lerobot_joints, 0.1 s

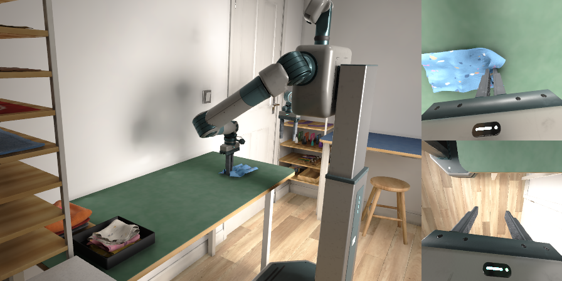R joints 78 82 -111 128 -113 65 -32, 368 -443 929, 0 1 -100, 99 -13 0, 79. L joints 53 19 -91 96 54 -81 80, 489 28 794, 0 -1 -100, -1 100 -1, 9. Torso joints 856. Base. Camera -464 1469 1396, 58 -78 -24, -80 -61 2
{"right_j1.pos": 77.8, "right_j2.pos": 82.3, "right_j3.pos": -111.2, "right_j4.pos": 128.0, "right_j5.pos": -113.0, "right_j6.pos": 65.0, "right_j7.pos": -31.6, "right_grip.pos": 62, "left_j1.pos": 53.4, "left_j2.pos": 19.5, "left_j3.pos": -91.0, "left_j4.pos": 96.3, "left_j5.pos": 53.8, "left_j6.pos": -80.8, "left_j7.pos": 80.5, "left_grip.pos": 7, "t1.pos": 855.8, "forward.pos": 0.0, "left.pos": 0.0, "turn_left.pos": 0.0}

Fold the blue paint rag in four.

{"right_j1.pos": 77.8, "right_j2.pos": 82.3, "right_j3.pos": -111.2, "right_j4.pos": 128.0, "right_j5.pos": -112.9, "right_j6.pos": 65.1, "right_j7.pos": -31.7, "right_grip.pos": 62, "left_j1.pos": 53.2, "left_j2.pos": 18.7, "left_j3.pos": -91.0, "left_j4.pos": 95.6, "left_j5.pos": 53.7, "left_j6.pos": -80.8, "left_j7.pos": 80.6, "left_grip.pos": 4, "t1.pos": 855.6, "forward.pos": 0.0, "left.pos": 0.1, "turn_left.pos": 0.0}
